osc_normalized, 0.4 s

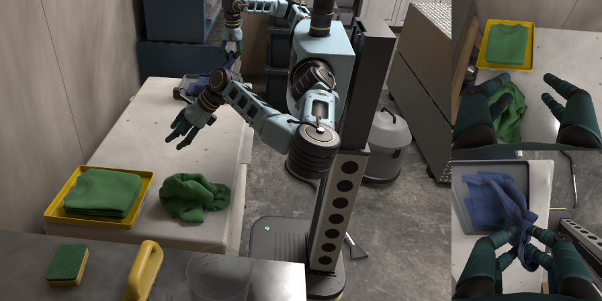R 355 -335 178, 0 1 -100, -100 0 0, 2, tips 17 -13 129, 19 4 129, -19 4 129, -19 -12 130. L 437 292 190, 63 1 -78, 5 -100 3, 50, tips 18 33 131, 19 -33 131, -19 -33 131, -19 33 131. Base. Camera 193 1132 764, 10 -80 -59, -99 -13 1

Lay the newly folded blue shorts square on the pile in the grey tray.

[-0.026, 0.000, -0.054, -0.014, -0.001, 0.003, 0.99, 0.000, 0.000, 0.000, 0.000, 0.000, 0.000, 0.000, 0.000, 0.000, 0.000, 0.000, 0.000, 0.000, 0.000, 0.000, 0.000, 0.000, 0.000, 0.10, 0.000, 0.000, 0.000, 0.000, 0.000, 0.000, 0.000, 0.000, 0.000, 0.000, 0.000, 0.000, 0.000, 0.000, 0.000]
